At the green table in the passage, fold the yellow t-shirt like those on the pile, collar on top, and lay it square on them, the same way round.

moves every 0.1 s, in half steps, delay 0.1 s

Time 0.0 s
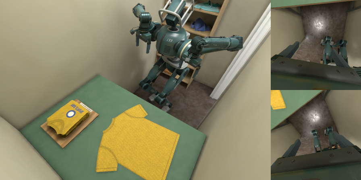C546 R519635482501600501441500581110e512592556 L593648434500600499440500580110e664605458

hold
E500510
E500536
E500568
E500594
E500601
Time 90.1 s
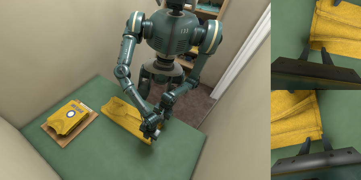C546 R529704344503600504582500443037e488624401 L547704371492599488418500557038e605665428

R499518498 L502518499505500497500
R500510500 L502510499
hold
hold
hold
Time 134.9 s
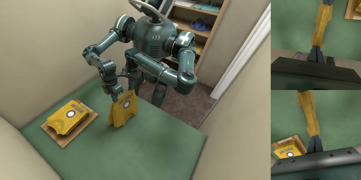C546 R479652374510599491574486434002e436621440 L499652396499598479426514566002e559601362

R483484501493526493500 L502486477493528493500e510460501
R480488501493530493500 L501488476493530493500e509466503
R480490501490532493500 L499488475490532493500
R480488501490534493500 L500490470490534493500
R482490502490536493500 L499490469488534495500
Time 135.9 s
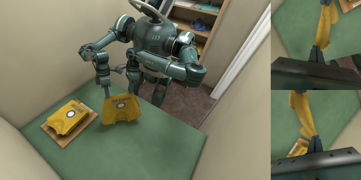C546 R469645374509593466524465410002e426625450 L499645382494592462477536590002e565591361

R486490503486528498500 L492492473484528499500
R487490505484528499500 L491490475484528499500
R489492503484528499500 L489490473484528499500
R490492502484526499500 L488492475485526502500
R489490500483526501500 L488492475485526502500
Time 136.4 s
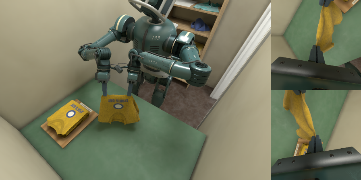C546 R466642375499588452499452412002e424627454 L496642375484586452502549587002e569589361

R489492503485524502500 L486492476485526502500
R490492502486524503500 L485490478485524502500
R492492500486524503500 L485490478486522503500
R492490500485522505500 L484492477486522503500
R490490499485520505500 L484492477486522506500
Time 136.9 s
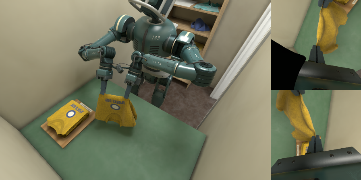C546 R463640375485579441480439423002e424629456 L493640368470578446520561577002e574589361

R490490499487520505500 L484490479486520506500
R491492497487520505500 L482490481487520505500
R491492497487518505500 L482492481487520505500
R490492499487518505500 L482492481488518508500
R489492498489516506500 L481490482490516507500
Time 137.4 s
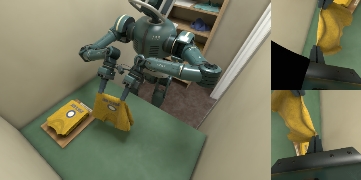C546 R460638375470570436470429436002e425630455 L488637362456570443531571563002e579590360

R490490496489516506500 L482490484489514506500
R491490495489514506500 L484492485489514506500
R493492496492512506500 L484494485492514506500
R491492497492512506500 L485492486492512506500
R493494499492512506500 L487492488492510506500
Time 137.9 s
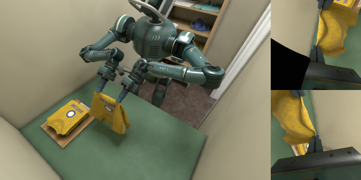C546 R458635374457562434466422448002e426630453 L483635357444561444535578551002e583592360

R496496499 L493496493
L497500497499502501500
R500500500
hold
hold
